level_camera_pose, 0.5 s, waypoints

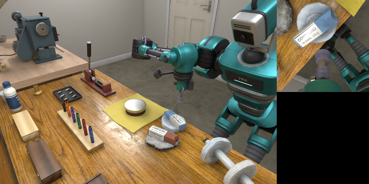R 155 402 626, 0 100 0, -2 0 100, 40. Camera 508, -1 50 87, 100 2 0
R539600407500600500498500600040

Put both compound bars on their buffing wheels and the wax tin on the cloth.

R542592411500600500498500600040
